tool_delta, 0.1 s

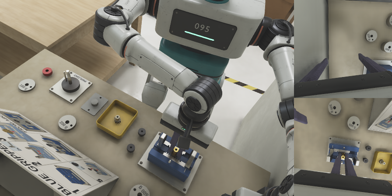R 151 613 291, 0 100 0, -86 0 51, 14. L 284 603 93, 0 100 0, -94 0 34, 128. Camera 702, 8 79 61, 99 -10 0

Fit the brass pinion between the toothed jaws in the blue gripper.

R500500505500500500495 L500500500
